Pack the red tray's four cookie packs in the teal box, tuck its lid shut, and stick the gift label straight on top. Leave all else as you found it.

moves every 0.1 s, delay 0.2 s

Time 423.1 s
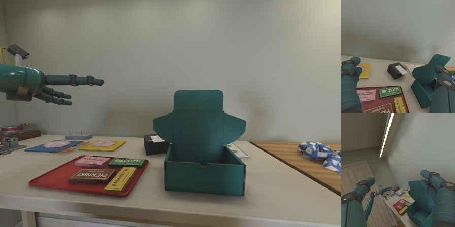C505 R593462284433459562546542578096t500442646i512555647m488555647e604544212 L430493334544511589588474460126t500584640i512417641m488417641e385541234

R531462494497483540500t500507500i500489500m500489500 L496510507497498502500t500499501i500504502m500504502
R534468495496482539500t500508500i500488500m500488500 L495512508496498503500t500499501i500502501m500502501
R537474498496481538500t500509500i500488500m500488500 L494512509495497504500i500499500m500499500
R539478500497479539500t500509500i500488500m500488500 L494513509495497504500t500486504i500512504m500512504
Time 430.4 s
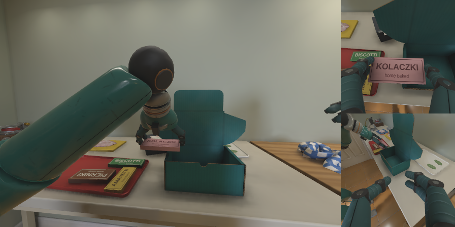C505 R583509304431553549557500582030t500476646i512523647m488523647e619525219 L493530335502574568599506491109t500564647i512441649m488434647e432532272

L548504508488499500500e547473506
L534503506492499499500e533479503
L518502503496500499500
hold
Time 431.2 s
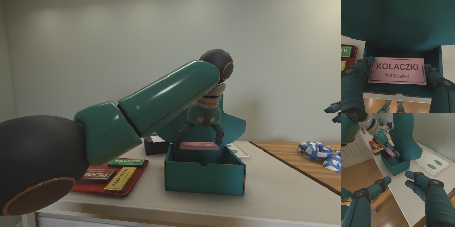C505 R583509304431553549557500582030t500476646i512523647m488523647e619525219 L520532338500586550600504492109t500564646i512442649m488434647e461517277

L502513504
L503526508500501500500
L504534510500502500500
L504535511
L503534509500501500500
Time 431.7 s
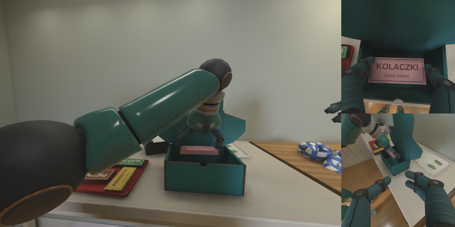C505 R583509304431553549557500582030t500476646i512523647m488523647e619525219 L521538340501587550599504491109t500564646i512442649m488434647e461518276

L502529506
L501526504
L500522502
L500512501
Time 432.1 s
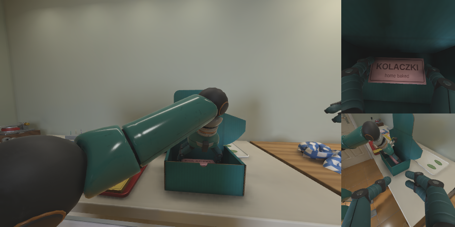C505 R583509304431553549557500582030t500476646i512523647m488523647e619525219 L522552344501587550599505489109t500564646i512442649m488434647e462522273

hold
L500502500
Le498498502
hold
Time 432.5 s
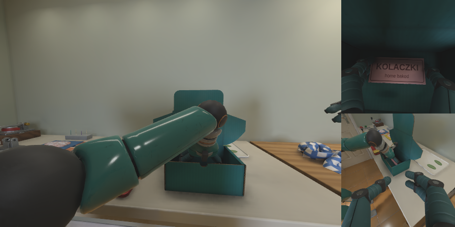C505 R583509304431553549557500582030t500476646i512523647m488523647e619525219 L522558345502586551599504489109t500564646i512441648m488434647e462524272

hold
L500503500t500495501m500508502
Lt500498500i500501500m500503500
L499503500t500501500i500499500m500499500
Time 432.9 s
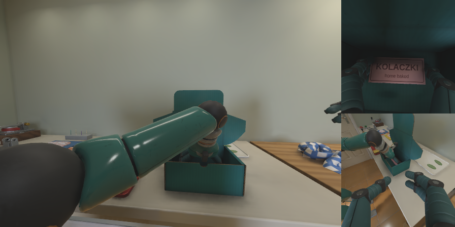C505 R583509304431553549557500582030t500476646i512523647m488523647e619525219 L523558345502586551599504489109t500564646i512441648m488434647e461523273

L499500500t500502500i500498500m500498500
L499486497t500503501i500496501m500497501
L499469494t500504501i500495501m500497501
L500455492t500510498i500486497m500490496
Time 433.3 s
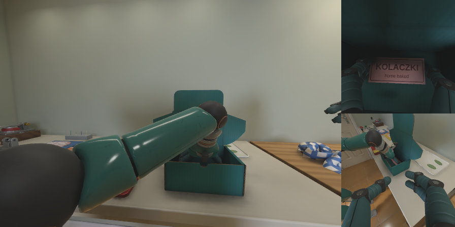C505 R583509304431553549557500582030t500476646i512523647m488523647e619525219 L522558345502586551599504489113t500566646i512440648m488431646e461523273

L499450491t500515494i500483494m500488494
L492451490501500500500i500485494m500491496e494487510
L481456489504500500500
L463473490508500500500
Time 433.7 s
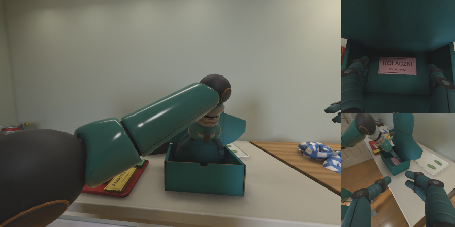C505 R583509304431553549557500582030t500476646i512523647m488523647e619525219 L522541341502586551599504489126t500576644i512427646m488422644e461519275

L448489491512500500500
L440499491514499500500e443530491
L439500492513499500500e440526488
L438503497510499500500e442521484
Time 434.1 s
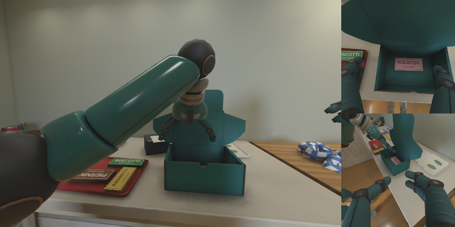C505 R583509304431553549557500582030t500476646i512523647m488523647e619525219 L507528337503580561599505490126t500583641i512419643m488418642e448524276

L439507503506499500500e447516482
L443510512499499501500e456506487
L445515521492499501500e465499492
L448518526488498500500e474494497
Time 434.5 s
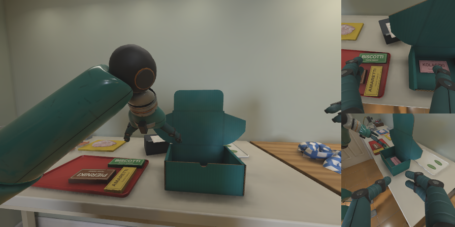C505 R583509304431553549557500582030t500476646i512523647m488523647e619525219 L480529336502569572600505492126t500583641i512419642m488418642e423533270

L453521524487498499500e480493499
L469524516491499500500
L485524508496499500500
L495515503
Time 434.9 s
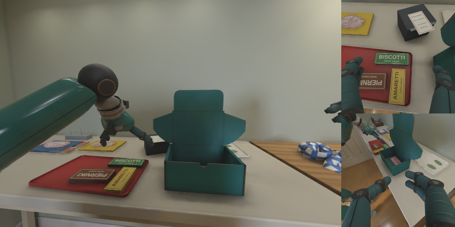C505 R583509304431553549557500582030t500476646i512523647m488523647e619525219 L457537346501579561600505493126t500583641i512419642m488418642e410532268

L499505500
hold
hold
L500509510
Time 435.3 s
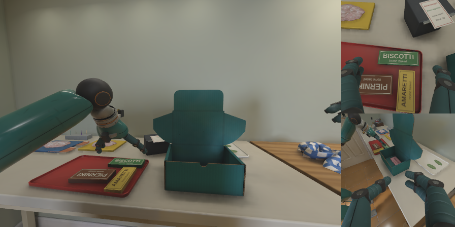C505 R583509304431553549557500582030t500476646i512523647m488523647e619525219 L453543348500582558600504494126t500583641i512419642m488418642e409533266

L500519519
L500523521
L499522518
L499520514
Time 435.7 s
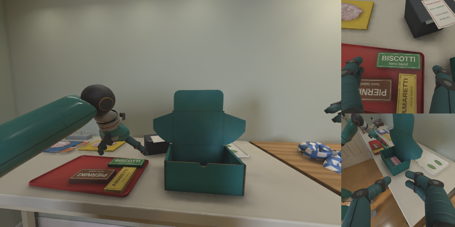C505 R583509304431553549557500582030t500476646i512523647m488523647e619525219 L453548352500582558600504494126t500583641i512419642m488418642e410533266

L498516509500499500500
L495509504
L493504501500500500500
L492502500
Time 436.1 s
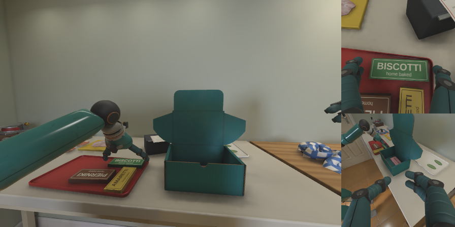C505 R583509304431553549557500582030t500476646i512523647m488523647e619525219 L453556358500582557600504494126t500583641i512419642m488418642e413534266

L493502500
L496505500
L498507500
L500505500e497499499
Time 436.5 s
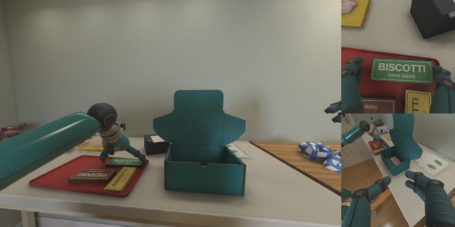C505 R583509304431553549557500582030t500476646i512523647m488523647e619525219 L450558359500582558600504494126t500583641i512419642m488418642e411534265

hold
hold
hold
L500501500
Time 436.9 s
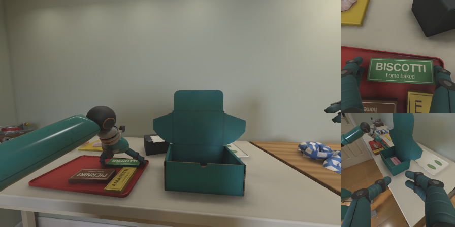C505 R583509304431553549557500582030t500476646i512523647m488523647e619525219 L449559359500582558600504494126t500583641i512419642m488418642e410534265

L500502500
L500503500
L500500500
hold
hold
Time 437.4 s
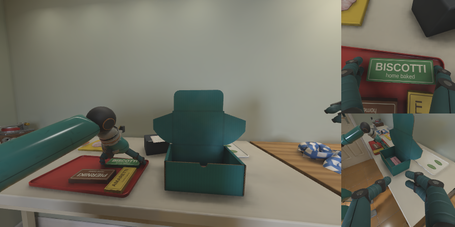C505 R583509304431553549557500582030t500476646i512523647m488523647e619525219 L449560359500582558600504494126t500583640i512419642m488418642e410535265

hold
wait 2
Lt500495503i500503502m500505503
L500499500t500487505i500511504m500513504
Lt500495503i500503501m500504502
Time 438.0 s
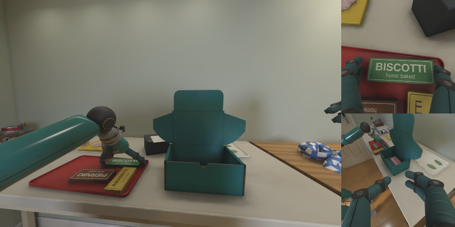C505 R583509304431553549557500582030t500476646i512523647m488523647e619525219 L449560359500582557600504494126t500583641i512419642m488418642e410535265

L499501500t500494502i500503501m500504501
Lt500492504i500504502m500505503
L499499500501500501500t500489505i500507504m500509504
L499485500503500501500t500489505i500507504m500509504
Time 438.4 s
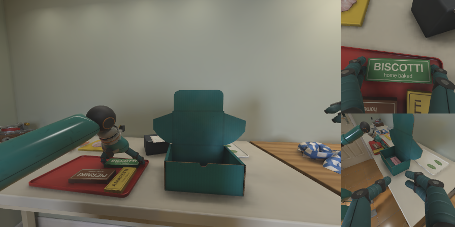C505 R583509304431553549557500582030t500476646i512523647m488523647e619525219 L449559359500582558600504494126t500577644i512425645m488425645e410534265

L501469499505500501500i500506502m500510503
L510454493508501500500m500511504
L519451484510501500500i500502501m500512504
L531460474509501500500e505500502
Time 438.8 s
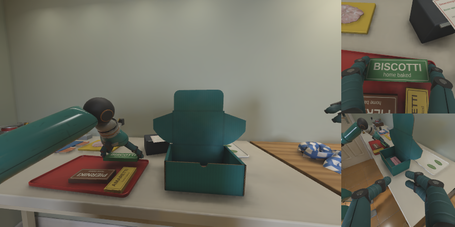C505 R583509304431553549557500582030t500476646i512523647m488523647e619525219 L450550358500578562600505494126t500573646i512432649m488425646e409534265

L542472467507501500500
L547479464506502501500
L549483465505502501500
L553487472502501500500e535499510
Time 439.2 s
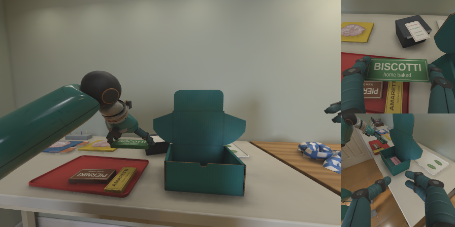C505 R583509304431553549557500582030t500476646i512523647m488523647e619525219 L465534346501569572600506493126t500573646i512433649m488426646e412534266

L557493482498501500500e543492514
L562498494494501500500e552486516
L563503504490501500500e557481514
L562505507489501500500e557477512
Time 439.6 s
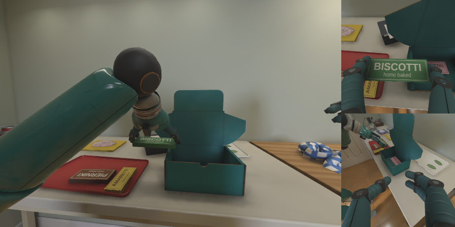C505 R583509304431553549557500582030t500476646i512523647m488523647e619525219 L488529335502569573599506491126t500573646i512433649m488426646e427534270

L560504507490501500500e554474508
L547504506492500500500e542477504
L535502505494500500500m500512504
L517502503496501499500
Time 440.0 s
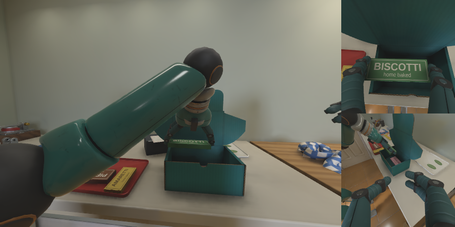C505 R583509304431553549557500582030t500476646i512523647m488523647e619525219 L515531338502579561599506490126t500573646i512433649m488426646e452524275

hold
hold
hold
L500513504
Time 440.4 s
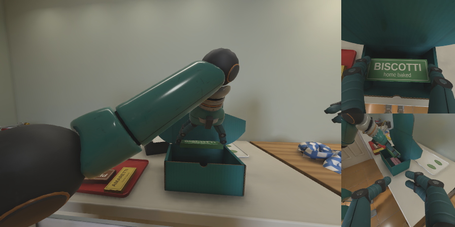C505 R583509304431553549557500582030t500476646i512523647m488523647e619525219 L522531338503582557599505489126t500573646i512433649m488426647e460519276

L501525509
L500531511
L500532511t500494502m500513504
L500531508
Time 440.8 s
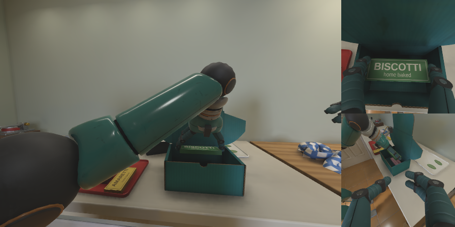C505 R583509304431553549557500582030t500476646i512523647m488523647e619525219 L522538341503582557599505489126t500573646i512433649m488426647e460521275

L500528506
L500524504e497506497
L500519502e497504498
L499511501
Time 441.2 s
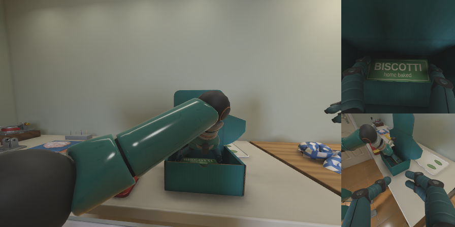C505 R583509304431553549557500582030t500476646i512523647m488523647e619525219 L522552345503582557599505489126t500574646i512433649m488427647e460525272

hold
hold
hold
L500503500t500495502i500501500m500508503
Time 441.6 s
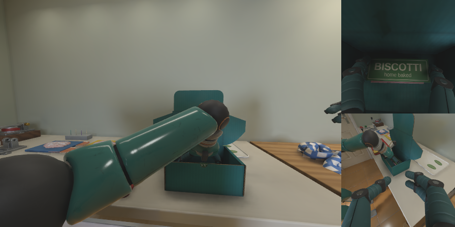C505 R583509304431553549557500582030t500476646i512523647m488523647e619525219 L522555345503582558599504488126t500574646i512432649m488427647e459526272

Lt500498501m500503501
L499503500t500501500i500499500m500499500
L499500500t500502499i500498499m500499499
L499486497t500503498i500496498m500498499
L499468493t500504497i500495497m500497498
L500453490t500506497i500491496m500494497
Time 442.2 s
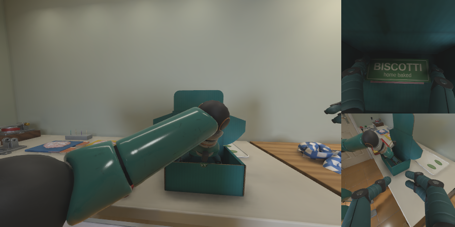C505 R583509304431553549557500582030t500476646i512523647m488523647e619525219 L522555345503582558599505488126t500576645i512432649m488424646e459526272

L497449488501501500500i500491496e499485510
L482455488503506499500e480496509
L464467489505511498500t500501499i500496498e460511505
L448482491507516497500i500497498e440525497
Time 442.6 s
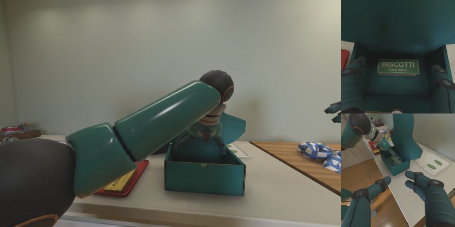C505 R583509304431553549557500582030t500476646i512523647m488523647e619525219 L521537341504581558599504488126t500582642i512423645m488420643e459522275

L438494492509520496500e427530487
L434500492510522496500e419529477
L435501493509523496500e420521470
L441504495506525498500e427510469
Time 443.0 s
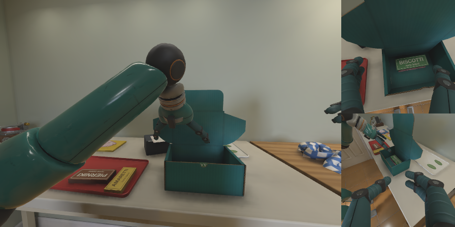C505 R583509304430553549557500582030t500476646i512523647m488523647e619525219 L497528336524572564593503462126t500583641i512419642m488419643e426533270

L449505497504527500500
L458508500502529502500
L465509502499530503500
L469509502498530503500
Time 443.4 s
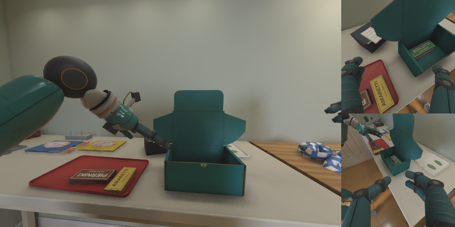C505 R583509304431553549557500582030t500476646i512523647m488523647e619525219 L476529334547566558575506434126t500583641i512419642m488419643e403535261

L471509502499529503500
L471509502499529504500
L470509502499530504500
L472510502499530504500
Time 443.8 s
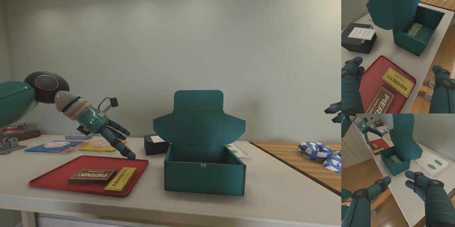C505 R583509304431553549557500582030t500476646i512523647m488523647e619525219 L462534334564570533539508408126t500583641i512419642m488419643e391528258

L474513502499528504500
L482519501499519503500
L490523500500510502500
L496517500
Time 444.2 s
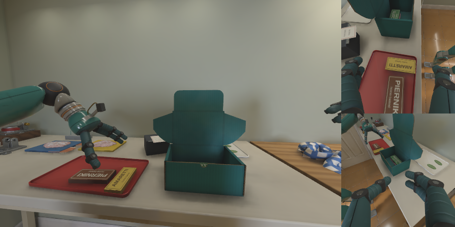C505 R583509304431553549557500582030t500476646i512523647m488523647e619525219 L449539335567574501494507400126t500583641i512419642m488419643e391519265

L499506500500501501500
hold
hold
L511509499500498500500t500494503i500503502m500506503
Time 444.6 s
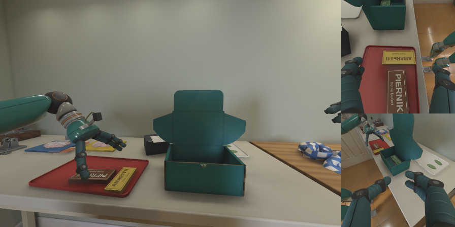C505 R583509304431553549557500582030t500476646i512523647m488523647e619525219 L447545334566575495485506401126t500583641i512419642m488419643e392519266

L522518499t500488505i500511505m500512504
L525522499500498500500t500489504i500511504m500506503
L522521499500498500500m500502502
L516520500i500504501m500503501
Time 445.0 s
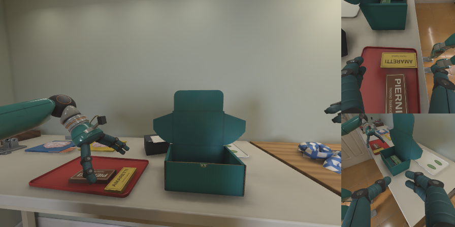C505 R583509304431553549557500582030t500476646i512523647m488523647e619525219 L451549334566575496486506401126t500578644i512422644m488424645e394522266

L510516502t500506498i500503501m500506501
L505508505t500504500i500501500m500503500
L502503507t500499501i500501501m500499500
L501501508t500492503i500503501m500501501
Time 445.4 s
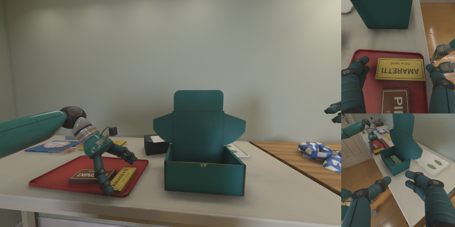C505 R583509304431553549557500582030t500476646i512523647m488523647e619525219 L459557334566575497488506401125t500572645i512430647m488430647e398526266

L500501508t500498501i500501500m500501500
L501502509t500496502i500503501m500504501
L501503508t500493502i500505501m500505501
L500506505t500490503i500506501m500506501
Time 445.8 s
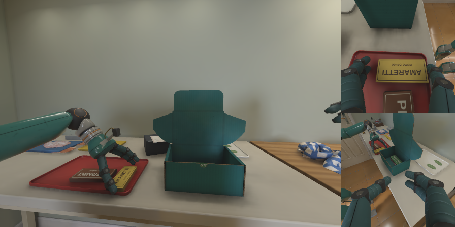C505 R583509304431553549557500582030t500476646i512523647m488523647e619525219 L459558338566575497488506401123t500572646i512433647m488431648e401525268

L500508502501499501500
L499508501t500491502
L499508501t500499499i500493498m500494498
Li500492498
